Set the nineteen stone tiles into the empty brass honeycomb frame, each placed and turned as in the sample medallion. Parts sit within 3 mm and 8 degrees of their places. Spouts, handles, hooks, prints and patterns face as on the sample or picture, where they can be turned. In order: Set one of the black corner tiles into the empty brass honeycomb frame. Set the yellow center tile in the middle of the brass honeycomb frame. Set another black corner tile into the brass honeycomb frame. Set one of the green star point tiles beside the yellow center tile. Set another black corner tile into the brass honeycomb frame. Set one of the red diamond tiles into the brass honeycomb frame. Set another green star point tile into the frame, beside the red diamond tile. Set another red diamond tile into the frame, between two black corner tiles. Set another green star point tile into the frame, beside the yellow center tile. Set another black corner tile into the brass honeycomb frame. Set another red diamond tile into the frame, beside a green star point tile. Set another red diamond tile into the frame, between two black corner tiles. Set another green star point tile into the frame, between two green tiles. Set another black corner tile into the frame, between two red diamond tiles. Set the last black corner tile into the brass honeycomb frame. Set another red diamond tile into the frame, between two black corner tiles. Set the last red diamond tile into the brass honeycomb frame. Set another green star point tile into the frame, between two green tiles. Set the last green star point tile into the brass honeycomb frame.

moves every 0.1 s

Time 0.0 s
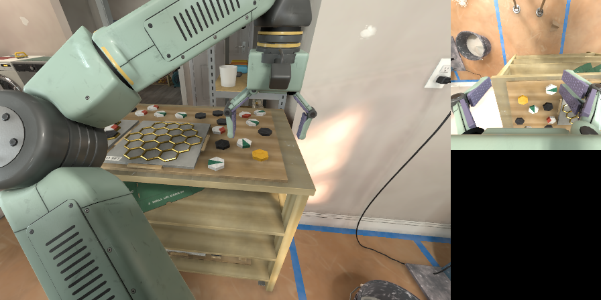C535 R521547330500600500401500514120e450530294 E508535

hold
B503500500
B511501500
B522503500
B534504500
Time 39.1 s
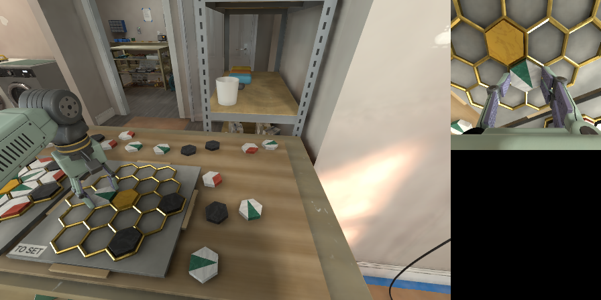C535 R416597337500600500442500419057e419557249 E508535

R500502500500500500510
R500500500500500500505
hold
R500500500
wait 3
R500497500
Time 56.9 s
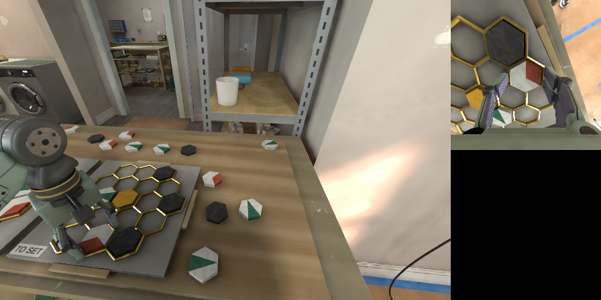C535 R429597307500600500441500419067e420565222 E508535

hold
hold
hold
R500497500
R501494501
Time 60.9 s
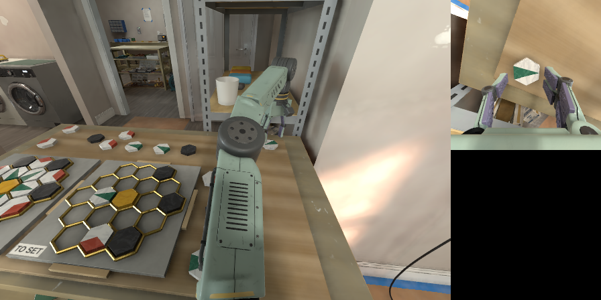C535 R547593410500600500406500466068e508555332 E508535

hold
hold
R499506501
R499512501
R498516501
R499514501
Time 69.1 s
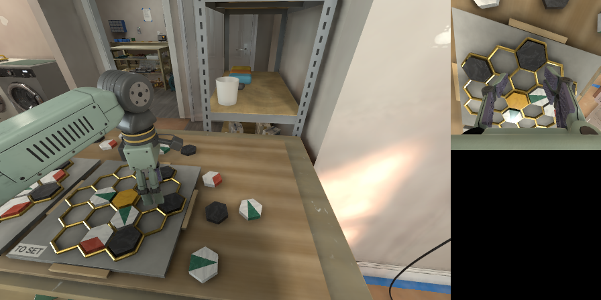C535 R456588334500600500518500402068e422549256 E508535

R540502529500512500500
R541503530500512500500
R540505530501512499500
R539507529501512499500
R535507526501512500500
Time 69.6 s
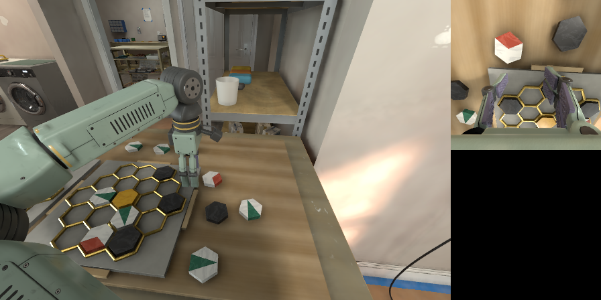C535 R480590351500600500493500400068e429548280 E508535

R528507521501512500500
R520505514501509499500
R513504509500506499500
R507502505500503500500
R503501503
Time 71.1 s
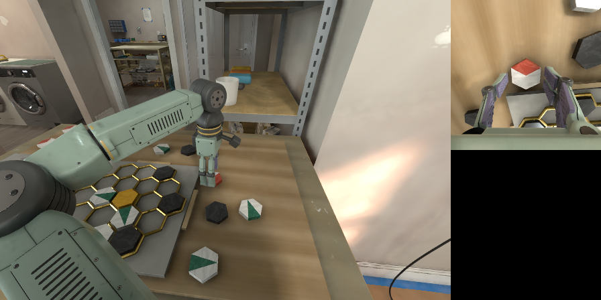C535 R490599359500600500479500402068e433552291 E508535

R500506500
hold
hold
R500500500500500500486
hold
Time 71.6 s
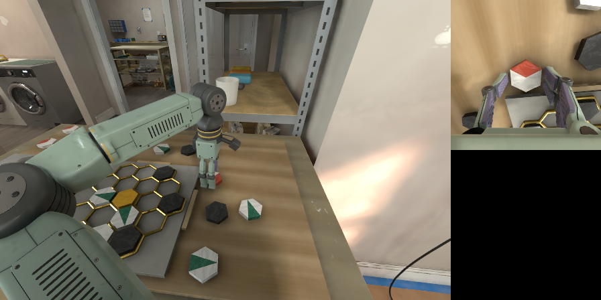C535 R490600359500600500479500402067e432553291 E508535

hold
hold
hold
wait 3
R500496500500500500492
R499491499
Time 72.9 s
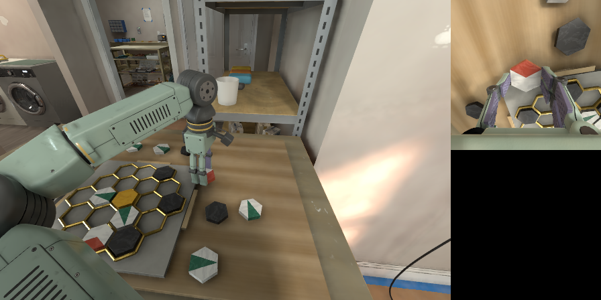C535 R485592353500600501471500404057e429551282 E508535

R469490465499509500500
R467496464499509500500
R466501463499509500500e485504452
R466504462499509500500e489499447
R468505463499509501500e494496447
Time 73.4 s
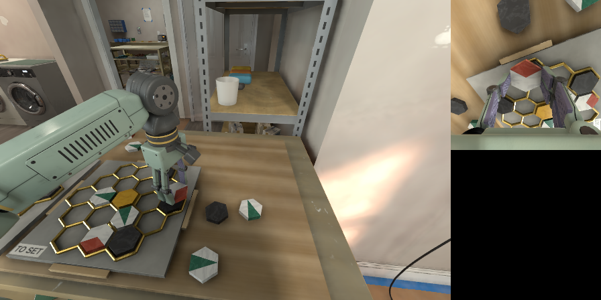C535 R467589332500600501454501411057e420554258 E508535

R472505468499509501500e497498453
R477505475499508500500e498503464
R483504482499507500500e499503474
R489503488500505500500e501500482
R494501493e503495488
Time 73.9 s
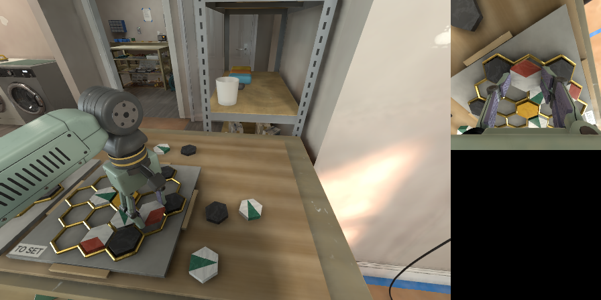C535 R456591320500600500442500418057e420554240 E508535

R497500497e504491492
R499500499e503493497
Re501498499
hold
hold
hold
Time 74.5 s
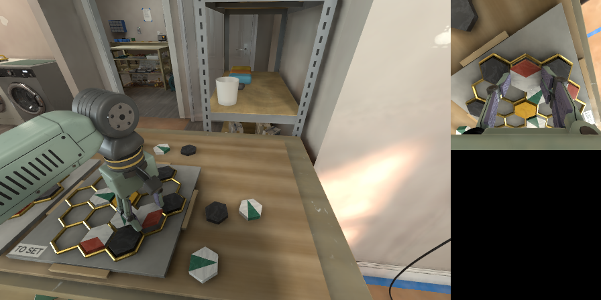C535 R455592319500600500442500419057e421552237 E508535

R500504500
R500507500
R500509500
R500508500
R500506500
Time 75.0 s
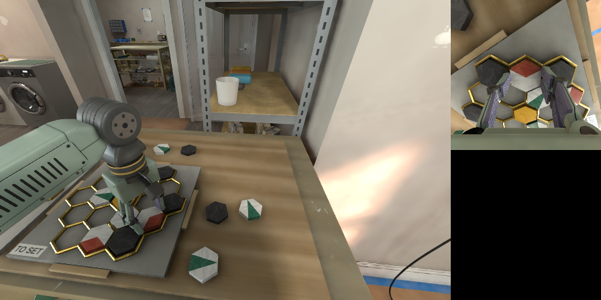C535 R455596319500600500442500419057e420554237 E508535

R500504500
R500502500
R500501500500501500510
R500501500500501500505
R500501500500500500500
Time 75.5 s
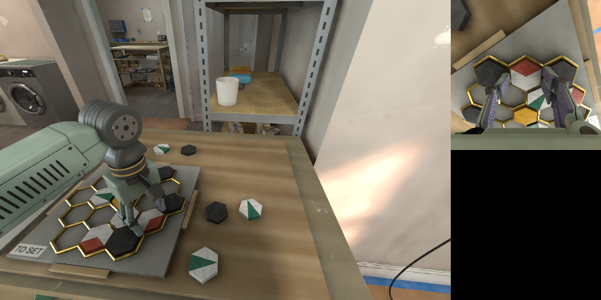C535 R455596319500600500441500419062e420555237 E508535

hold
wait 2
R500498500
R501495500500499500500
R506491501500496500500
R512488502500492500506
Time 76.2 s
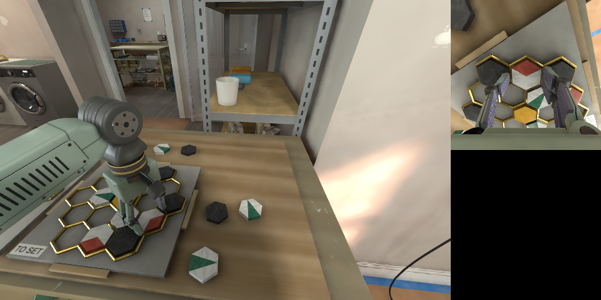C535 R456594319500600500443500418062e420553238 E508535

R522487504500488500500
R532487506500485500500e504488522
R541490507500484500500e501497532
R548493508500484499500e502498539
R549497508500485499500e504498542
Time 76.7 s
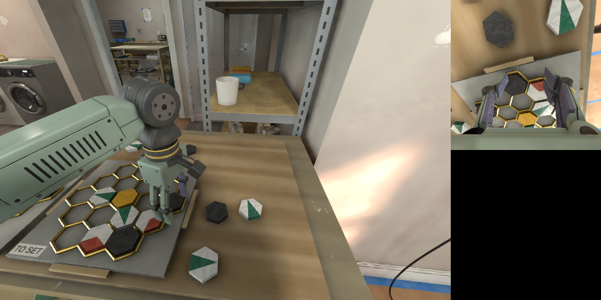C535 R474588322500600500467500406068e422547251 E508535

R550499508500484500500e505500546
R549502508500484499500e509500546
R550504508500484499500e513500548
R549505508500484499500e518492542
R548506508500483499500e521491540
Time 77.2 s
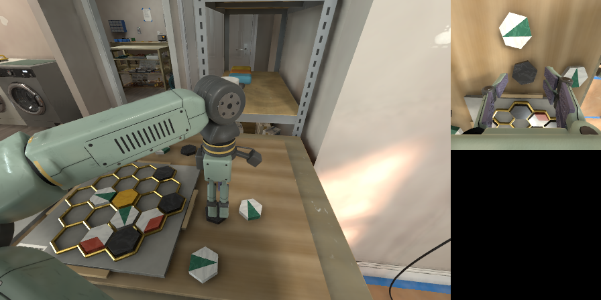C535 R501589327499600500496500400068e428545276 E508535

R543507507501483499500e519501541
R534508506501485499500e515510537
R525506504500488499500e512506526
R516503502500491499500e509499513
R509502501
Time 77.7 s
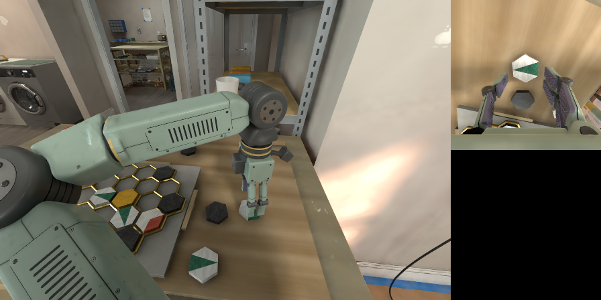C535 R517592329500600500520500402068e437546292 E508535

R504501501500498500500
hold
hold
hold
hold
hold
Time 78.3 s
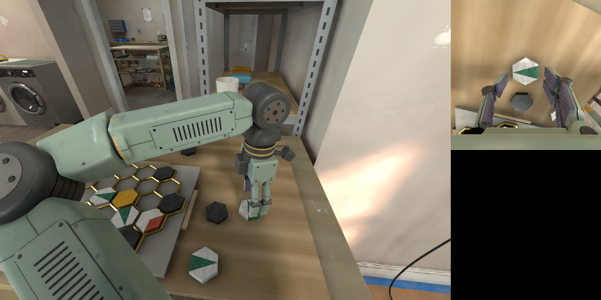C535 R519593330500600500523500403068e437545293 E508535

R500507500
R499513500
R499516500
R499514501
R500510500
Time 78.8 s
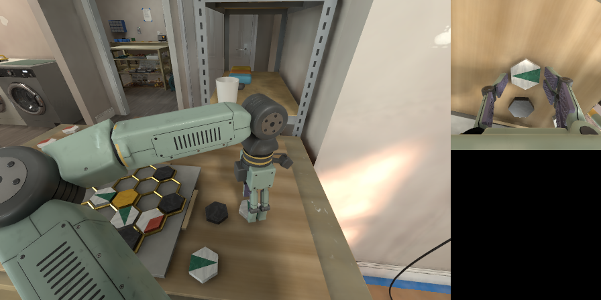C535 R518598330500600500523500403068e436548293 E508535

R500506500
hold
hold
R500500500500501500486
hold
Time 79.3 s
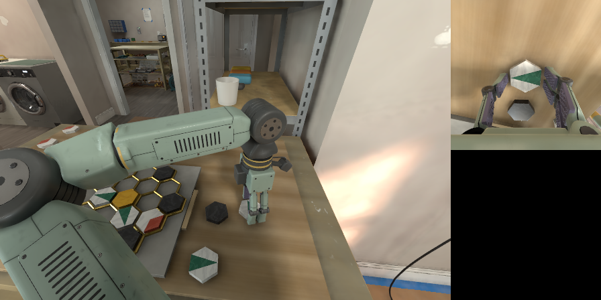C535 R518600330500600500522500402067e436548293 E508535

hold
hold
hold
hold
R500496500500500500492
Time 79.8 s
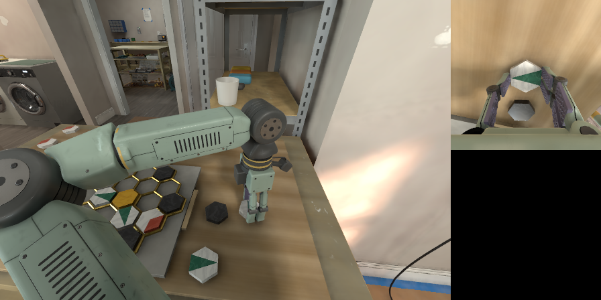C535 R518600330500600500522500402057e436548293 E508535

R499491500
R494486501500503500500
R487483503500507500500
R477481506500510500500
R467482509500513500500
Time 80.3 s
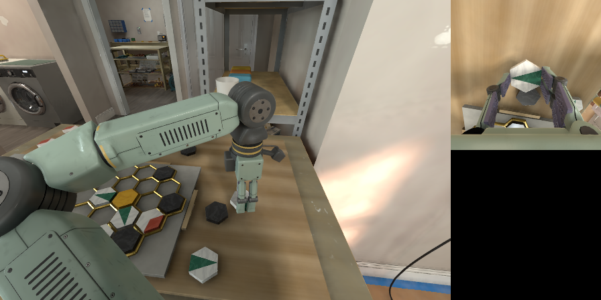C535 R511592332500600500510500401057e434549290 E508535

R458486511500514500500
R452490513500514500500e483509475
R450495513500514501500e485502471
R450498513501514501500e488499470
R448500513500514501500e489500472
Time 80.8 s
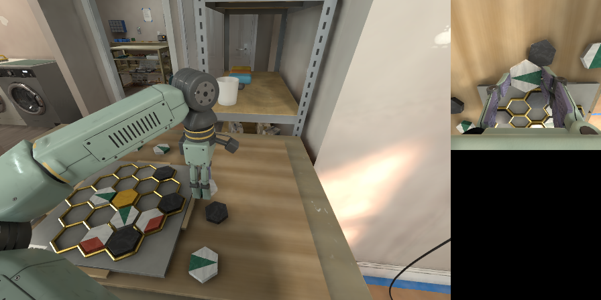C535 R485588338501600500484500401057e425553277 E508535

R449500513500514501500e492497475
R450501513500514501500e494497478
R449502513501514501500e495502484
R450504513501513501500e497498485
R451505513500514501500e497499488
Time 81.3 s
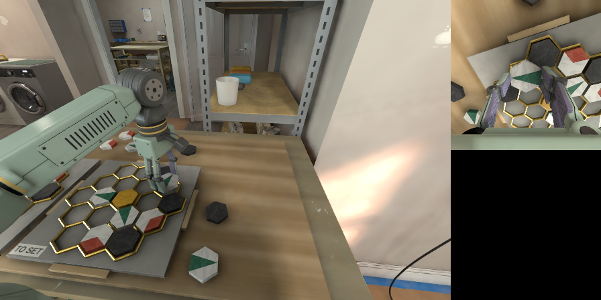C535 R457590345501600500459500409057e422554266 E508535

R457505511500514501500
R465505510501514501500
R475504507501511501500e499503499
R485503504500507501500e501496498
R491501503500504501500e502493497
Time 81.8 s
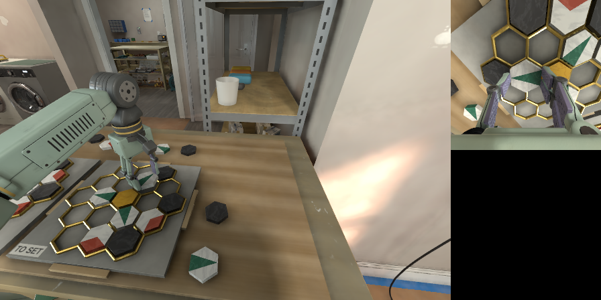C535 R443592348500600500442500419057e421556264 E508535

R496500502e502492497
Re502494499
R500500500
hold
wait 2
R500503500
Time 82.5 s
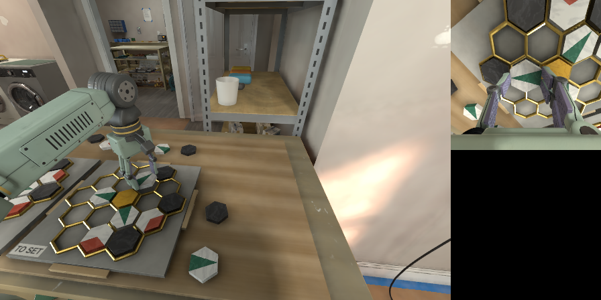C535 R442592349500600500441500419057e421553263 E508535

R500507500
R500508500
R500508500
R500506500
R500504500
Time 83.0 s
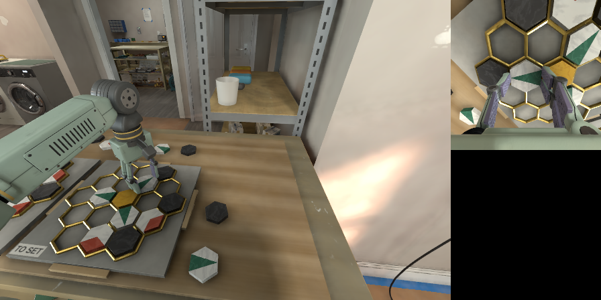C535 R442596349500600500441500419057e421555263 E508535

R500502500
R500501500500500500510
R500500500500500500505
hold
hold
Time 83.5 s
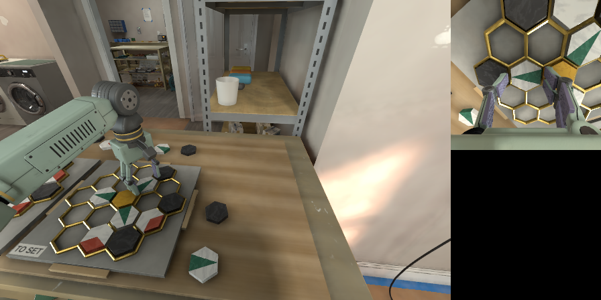C535 R442596349500600500441500419067e421555263 E508535

hold
hold
hold
hold
R500497500
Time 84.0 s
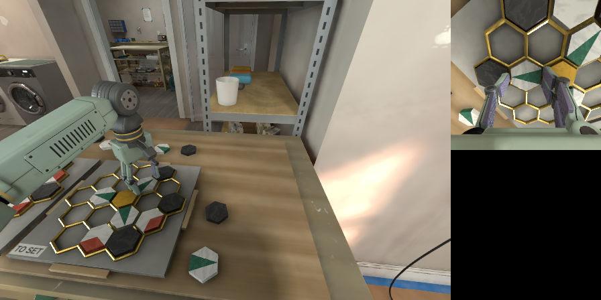C535 R442596349500600500441500419062e421555263 E508535

R500494501
R502491505
R506489511500499500506
R510487521500498500500
R514487531500497500500
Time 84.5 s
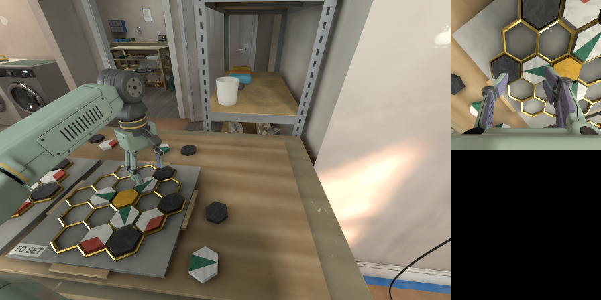C535 R445590355500600500443500418068e423553269 E508535

R518490540500497500500
R521494545500497500500
R522498548501497500500
R522502548501497500500
R522505548501497500500
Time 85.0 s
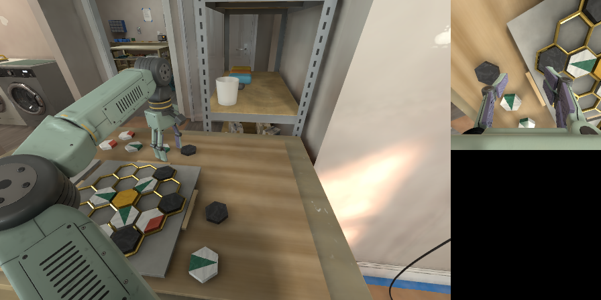C535 R454588377500600499447500415068e434551292 E508535

R522508547501497500500
R519508542501497501500
R515508534501497501500
R510506524
R506505515501499500500
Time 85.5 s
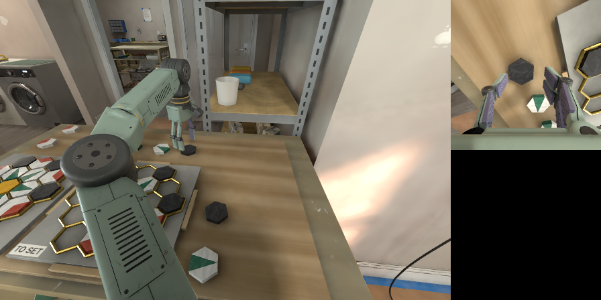C535 R463592397500600499452499413068e449553311 E508535

R503503509
R501501505
hold
hold
R500500500
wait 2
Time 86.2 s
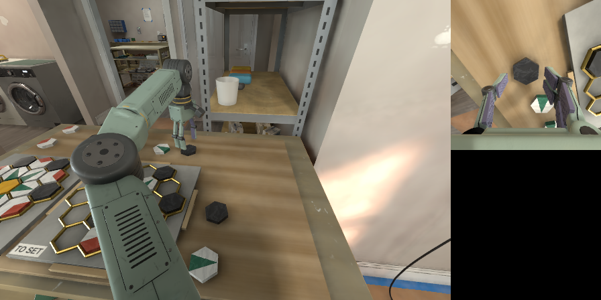C535 R464593400500600500452500412068e451554313 E508535

R500507500
R499513500500499500500
R499516501
R500515500
R500512500
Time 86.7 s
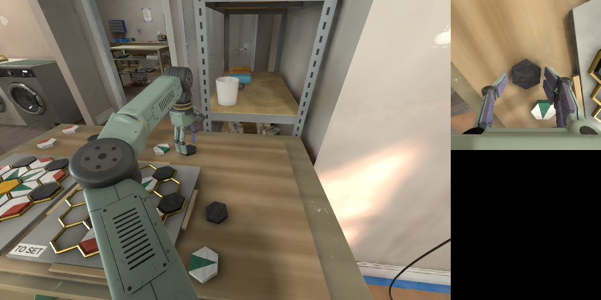C535 R464599400500600500453500412068e449557313 E508535

R499507500
hold
hold
R500500500500500500486
hold
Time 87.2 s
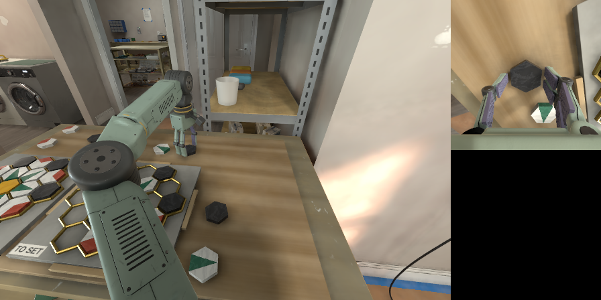C535 R464601400500600500453500412067e449558312 E508535

hold
hold
hold
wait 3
R500496500500500500492
R499491499
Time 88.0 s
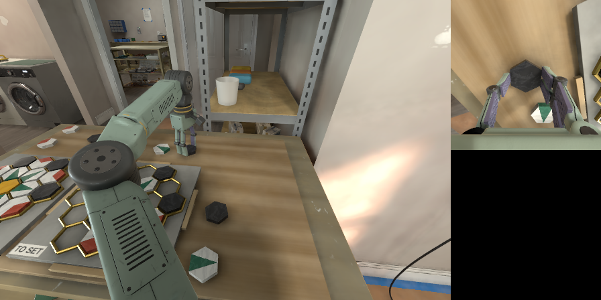C535 R464600400500600500453500412057e449557312 E508535

R496485496500501500500
R490482492500502500500
R480481486500502500500
R472481479500502500500
R464484473500503500500
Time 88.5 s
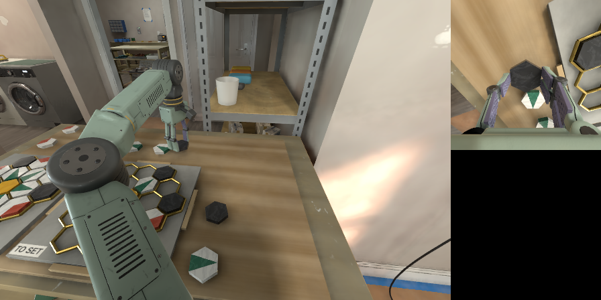C535 R456591394500600500450500413057e445553307 E508535

R459490469500503500500
R457496468499503500500
R458501469499503500500
R458503469499503500500
R458505469500503500500
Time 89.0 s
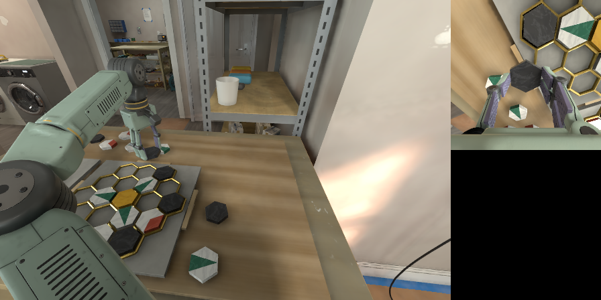C535 R434589377500600500445500416057e432553290 E508535

R462506472500503500500
R471505478499503500500
R480503485
R486502490500501500500
R492501494
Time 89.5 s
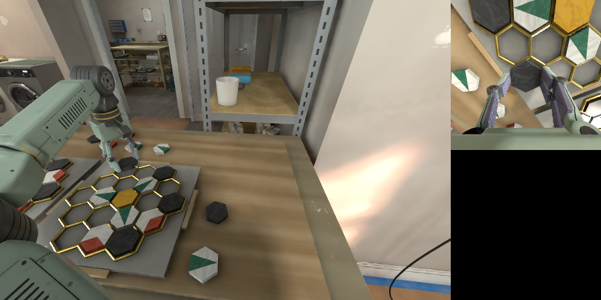C535 R420592366500600500442500419057e426555279 E508535

R496501497
hold
hold
hold
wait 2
R500504500
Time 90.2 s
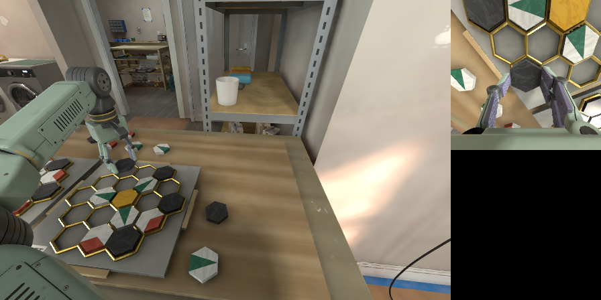C535 R419592365500600500442500419057e425555278 E508535

R499508500
R499510500
R500509500
R500507500
R500504500
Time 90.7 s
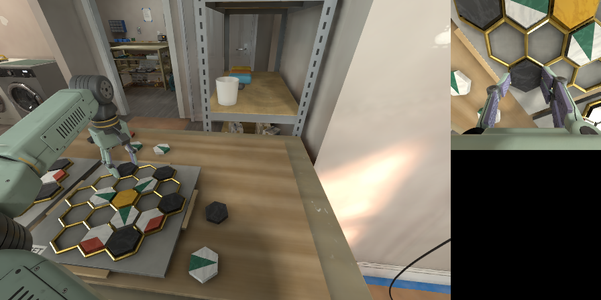C535 R418597365500600500442500419057e424557277 E508535

R500502500
R500501500500500500510
R500501500500500500505
hold
hold
